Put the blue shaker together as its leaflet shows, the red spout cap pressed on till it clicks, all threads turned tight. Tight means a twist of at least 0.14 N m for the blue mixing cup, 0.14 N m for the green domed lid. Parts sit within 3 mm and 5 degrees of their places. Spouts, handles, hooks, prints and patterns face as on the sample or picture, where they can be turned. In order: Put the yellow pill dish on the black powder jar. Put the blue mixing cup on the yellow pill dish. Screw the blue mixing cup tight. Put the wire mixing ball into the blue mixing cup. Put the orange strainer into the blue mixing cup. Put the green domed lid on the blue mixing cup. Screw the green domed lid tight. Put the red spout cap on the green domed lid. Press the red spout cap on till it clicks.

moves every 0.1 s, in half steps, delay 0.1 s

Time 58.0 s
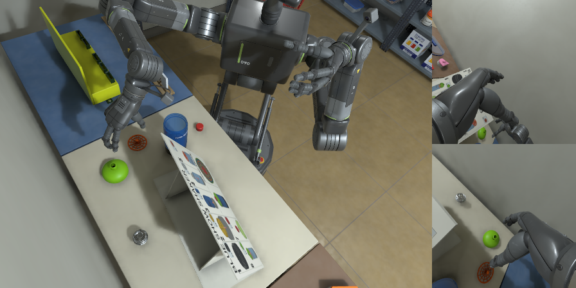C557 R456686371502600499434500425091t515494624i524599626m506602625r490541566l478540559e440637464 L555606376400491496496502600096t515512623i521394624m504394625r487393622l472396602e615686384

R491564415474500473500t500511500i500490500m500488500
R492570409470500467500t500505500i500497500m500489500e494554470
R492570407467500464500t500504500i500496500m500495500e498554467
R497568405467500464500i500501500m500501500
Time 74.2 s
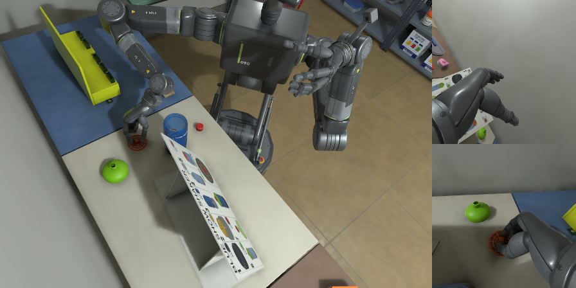C557 R453729398508585448401500485010t515529624i515565625m506543574r490540566l479539559e428667486 L555606376400491496496502600096t515512623i521394624m504394625r487393622l472396602e615686384

Rt500499501i500500501
Rt500504500i500495500
Ri500495500
Rt500505500i500494500
Rt500504500i501494500
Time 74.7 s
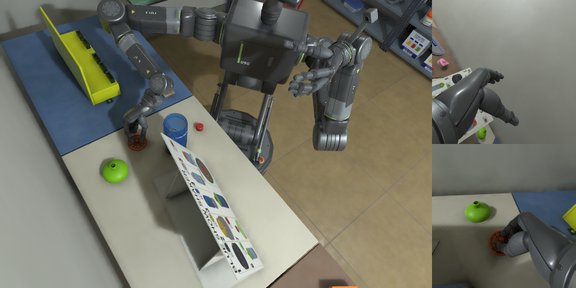C557 R453729398508585448401500485004t515533624i516559626m506543574r490540566l479539560e428667486 L555606376400491496496502600096t515512623i521394624m504394625r487393622l472396602e615686384

Ri501494500
Rt500501500i500497499
Rt501505498i501494497m500500499r500500499l500500499
Rt501510497i502490496m500500497r500500497l500500497
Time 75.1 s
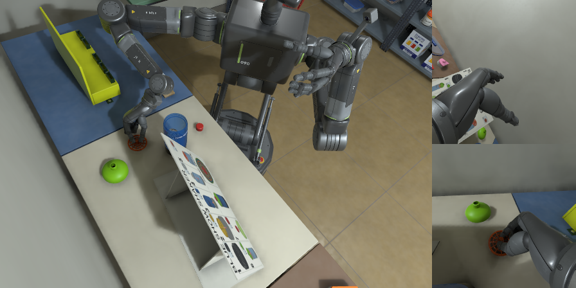C557 R453729398508585448401500485002t515533625i516557626m506543574r490540566l479539560e428667486 L555606376400491496496502600096t515512623i521394624m504394625r487393622l472396602e615686384

Rt501512496i502489496l501500497
Rm500500497r500500497
Rm500500497r500500497l501501497
Rm500500497
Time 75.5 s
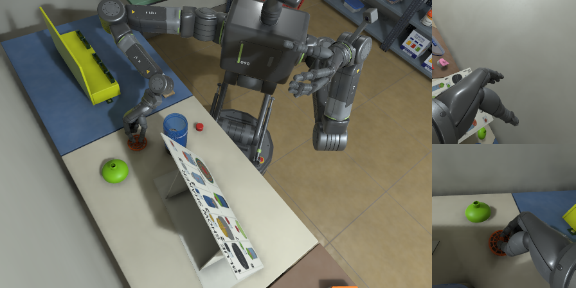C557 R453729398508585448401500485001t515534624i516556625m506544571r490540563l479539557e428667486 L555606376400491496496502600096t515512623i521394624m504394625r487393622l472396602e615686384

Rm500500497r500500497l500500498
Rm500500497r500500497l500500498
R502482501
R502454501m500500497r500501497l500501498
R502422501499498502500
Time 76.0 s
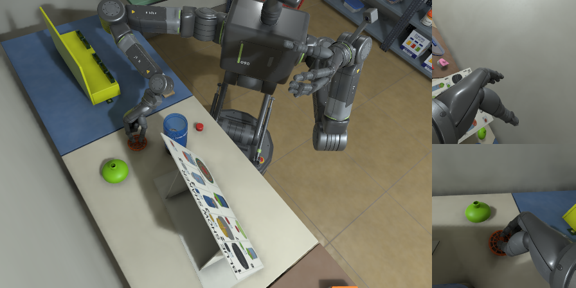C557 R453729398508585448401500485001t515534624i516556625m506544566r490540559l479540553e428667486 L555606376400491496496502600096t515512623i521394624m504394625r487393622l472396602e615686384

R504396501
R504382501500498500500m500501498r499501499l500501499
R504374500500496500500
R511376500e503470503
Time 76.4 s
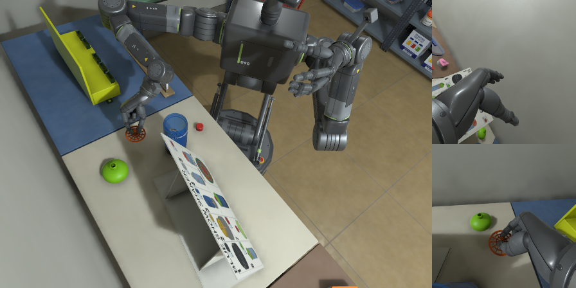C557 R453712398508585447401500484001t515534624i516556625m506544564r490541557l478541552e428664490 L555606376400491496496502600096t515512623i521394624m504394625r487393622l472396602e615686384

R522380500500496500500r500502499e505462491
R543388499500496500500e509448471
R569408498e511446449
R593432497500496500500e518442430
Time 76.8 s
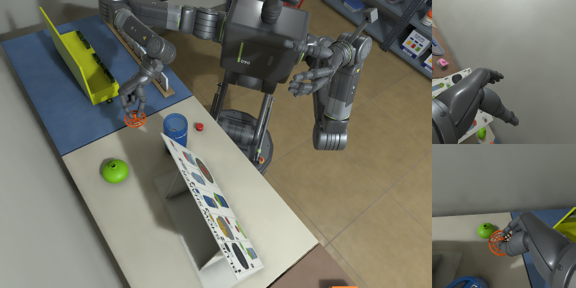C557 R457690398510585448402500481001t515534624i516556625m506545563r490543556l478542551e429658489 L555606376400491496496502600096t515512623i521394624m504394625r487393622l472396602e615686384

R610460497500496500500e526440416
R618484498500496500500e536438405
R620500498e545440397
R605514499500498500500
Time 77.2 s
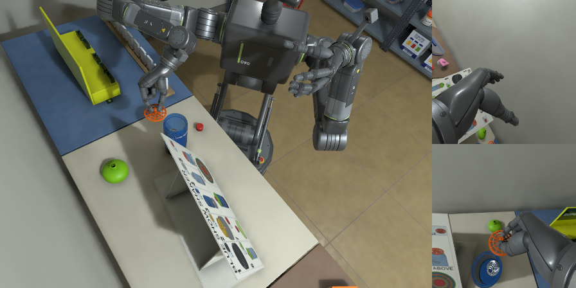C557 R478681397511585448402500479001t515534624i516556625m506545563r490543556l478541551e435644469 L555606376400491496496502600096t515512623i521394624m504394625r487393622l472396602e615686384

R579528500500498500500
R546530502
hold
R506506502
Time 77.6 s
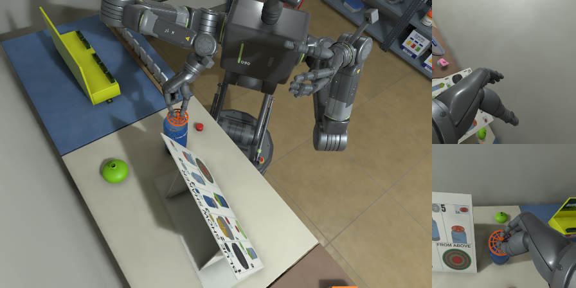C557 R491685396511585448402499478001t515534624i516556625m506545563r490543556l478541551e440641459 L555606376400491496496501600096t515512623i521394624m504394625r487393622l472396602e615686384

hold
hold
R491500496510498502500
R483504494518498504500
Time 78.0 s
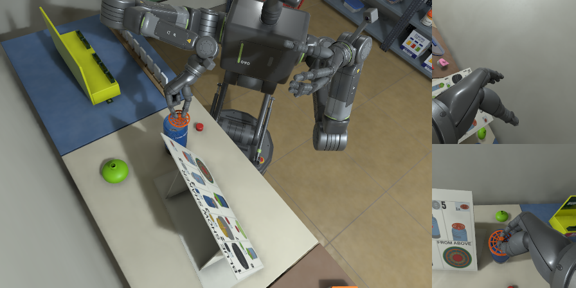C557 R492686396511585448402500478001t515534624i516556625m506545563r490543556l478541551e441641458 L555606376400491496496502600096t515512623i521394624m504394625r487393622l472396602e615686384

R484506492524500505500
R493508495519500505500
R501506496514500503500
R503508499t502511497
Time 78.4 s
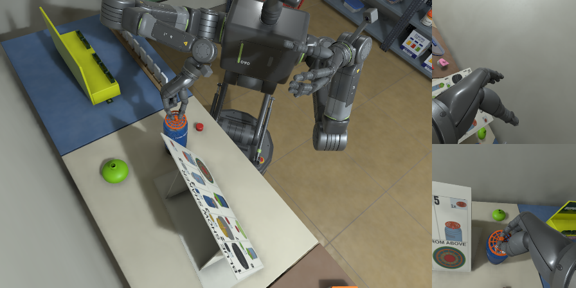C557 R489688395510591459403500478001t515534624i516556625m506545563r490543556l478541551e441641458 L555606376400491496496502600096t515512623i521394624m504394625r487393622l472396602e615686384

R503506497
R502506494
R501506496494500500500
R502508501488500498500
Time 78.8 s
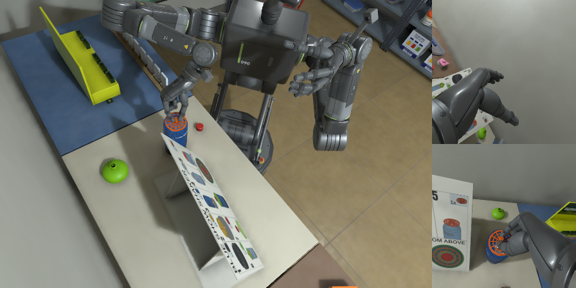C557 R489690394509592462403500477001t516534624i516556625m506545563r490543556l478541551e442642456 L555606376400491496496502600096t515512623i521394624m504394625r487393622l472396602e615686384

R502508507482500497500
R501508509480500497500e491510514
R500506511482500496500
R499506508487500495500
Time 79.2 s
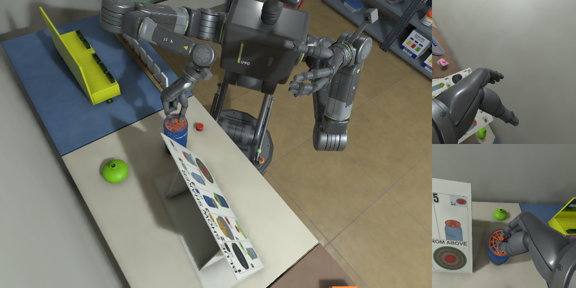C557 R489692395510588453403499477001t516534624i516556625m506545563r490543556l478541551e440643458 L555606376400491496496502600096t515512623i521394624m504394625r487393622l472396602e615686384

R500502506
hold
hold
hold
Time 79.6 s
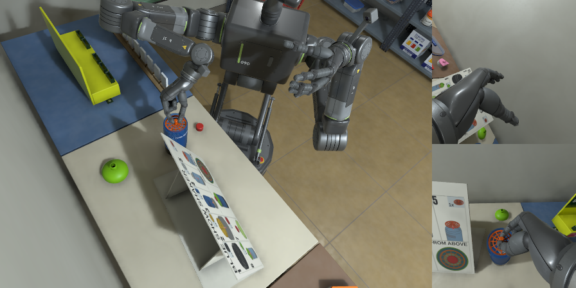C557 R489693396512585448403500477001t516534624i516556625m506545563r490543556l478541551e439645460 L555606376400491496496502600096t515512623i521394624m504394625r487393622l472396602e615686384

Rt501506498i501495498
Rt499500500i500499500
Rt500499500i500501500
Rt500498500i500501500
Rt501498500i500502500
Rt500497500i499503500
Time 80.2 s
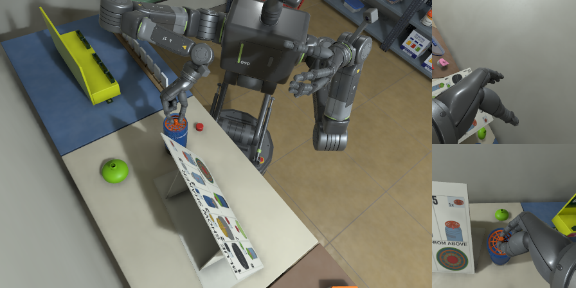C557 R489693396512585448403500477004t515532624i516558626m506545563r490543556l478541551e439645460 L555606376400491496496502600096t515512623i521394624m504394625r487393622l472396602e615686384

Rt500497500i499504500m500500501
Rt499499500i499504500m500501504r500499502l501498503
Rm500500505r500498506l500498505
Rm500499508r500498504l500499504
